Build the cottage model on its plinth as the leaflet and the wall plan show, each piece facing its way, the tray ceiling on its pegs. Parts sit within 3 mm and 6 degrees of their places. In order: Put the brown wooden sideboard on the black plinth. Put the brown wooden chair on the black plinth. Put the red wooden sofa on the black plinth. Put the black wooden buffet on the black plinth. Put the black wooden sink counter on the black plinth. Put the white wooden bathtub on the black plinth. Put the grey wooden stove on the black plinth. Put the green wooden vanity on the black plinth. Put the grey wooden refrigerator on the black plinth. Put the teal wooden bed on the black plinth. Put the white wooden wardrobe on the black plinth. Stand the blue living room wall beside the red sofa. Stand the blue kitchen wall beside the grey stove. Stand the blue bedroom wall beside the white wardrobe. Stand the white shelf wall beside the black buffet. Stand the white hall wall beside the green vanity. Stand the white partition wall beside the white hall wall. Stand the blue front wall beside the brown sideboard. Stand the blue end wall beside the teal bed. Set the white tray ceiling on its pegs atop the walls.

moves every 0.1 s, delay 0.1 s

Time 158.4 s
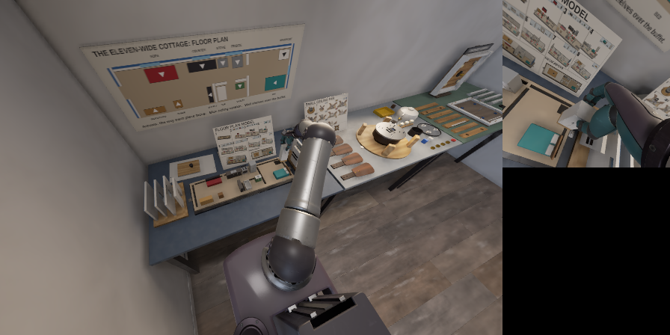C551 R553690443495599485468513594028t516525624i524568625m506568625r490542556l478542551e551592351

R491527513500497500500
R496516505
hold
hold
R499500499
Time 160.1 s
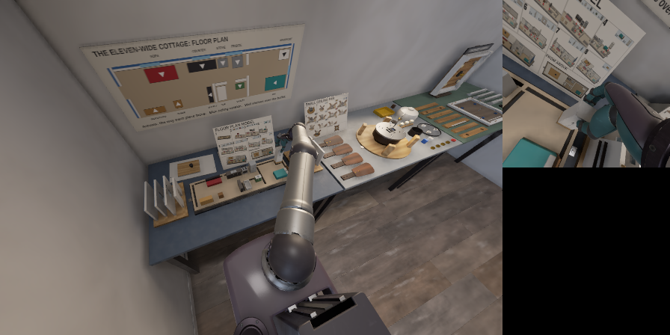C551 R549704451495598483462514592028t516525624i524568625m506568625r490542556l478542551e547617355

R501502501
R500502499503500499500
R499503494506500498500
R497505486512500497500
R495505480515500496500
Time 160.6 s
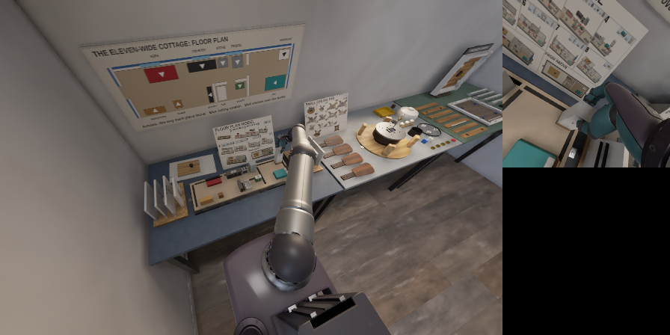C551 R549706451495599485462512592028t516525624i524568625m506568625r490542556l478542551e548616355

R495505482513501496500
R495504488
R497503494
hold
hold
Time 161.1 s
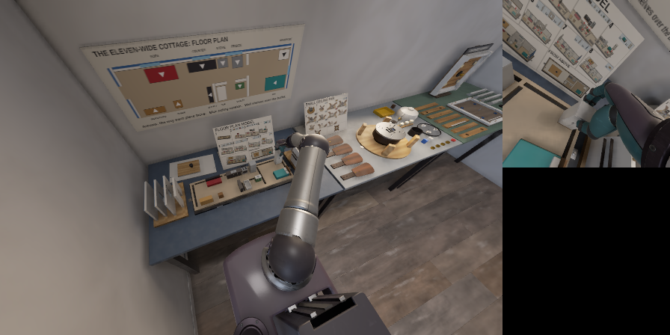C551 R547708447499600499463501593028t516525624i524568625m506568625r490542556l478542551e553603352

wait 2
Rt502533487r500501499l500500499
hold
Rt500517495i499491498m500491497
Rt501500500i500500501m500499500r500499501l500500501
Rt500498500i500502500m500502500
Rt500497500i500504500m500504500
Rt500492500i500508500m500508500r500499502l500500501
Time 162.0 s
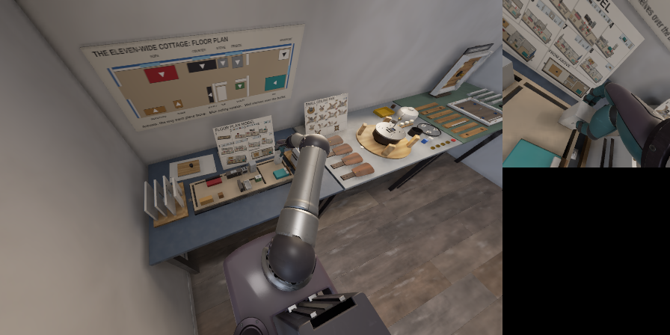C551 R547708446499600499463501593032t516523624i524570626m506570625r490542557l478542551e554603352

Ri500508500m500508500r500500504l501497503
Rt500496500i500503500m500504500r500499503l501499503
Rr500499506l501498504
Rt499501500m500499500l501498503
R499498499r500500504l501499503
